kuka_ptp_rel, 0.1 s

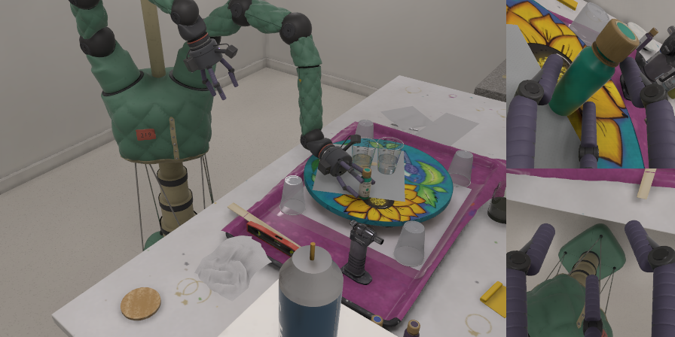R joints -48 29 11 99 -3 38 143, 381 240 1231, 7 37 -93, 100 -7 4, 69. L joints 53 40 34 79 154 65 54, 550 629 983, 87 46 -17, 37 -37 85, 58. Torso joints 373. Camera 1641 244 1804, -83 5 -56, 8 100 -3

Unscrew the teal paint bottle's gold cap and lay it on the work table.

L: PTP_REL {A1 -0.03, A2 0.20, A3 -0.05, A4 -0.24, A5 0.01, A6 -0.09, A7 0.03}
